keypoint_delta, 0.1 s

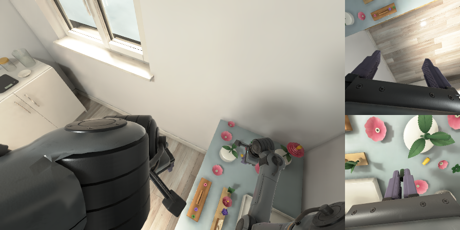R 401 849 265, 0 100 0, 38 0 93, 11. L -56 393 81, 0 100 0, -85 0 -53, 94. Base. Camera 1806, 0 83 56, 100 0 0

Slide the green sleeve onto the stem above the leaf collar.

R489459531504499502498499495 L500500500 B500500500
